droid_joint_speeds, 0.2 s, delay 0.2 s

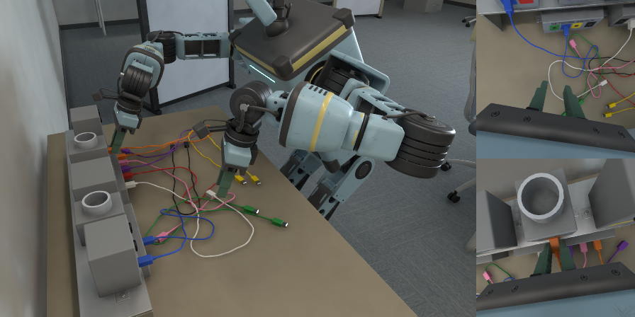R joints 123 14 -92 83 68 -80 72, 630 -29 136, 44 0 -90, -1 -100 0, 16. L joints 148 79 -104 125 94 -82 26, 445 352 196, 28 -11 -95, -34 -94 0, 32. Torso joints 362. Base. Camera 677 968 680, -34 -78 -53, -91 40 0

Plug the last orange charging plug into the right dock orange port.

[0.00, 0.00, 0.00, 0.00, 0.00, 0.00, 0.00, 0.93, 0.00, 0.00, 0.00, 0.00, 0.00, 0.00, 0.00, 0.71, 0.000, 0.000, 0.000, 0.00]
